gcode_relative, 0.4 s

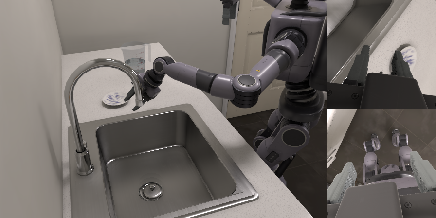R 341 3 1183, 0 0 -100, 0 -100 0, 94. L 535 558 982, 60 18 -78, 80 -15 58, 40. Camera -22 1322 1549, 41 -74 -54, -88 -47 -3

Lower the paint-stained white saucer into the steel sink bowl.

T2 G91 G1 X36.1 Y-78.8 Z-1.0 A-11.0 B-3.3 C10.2 S40.1
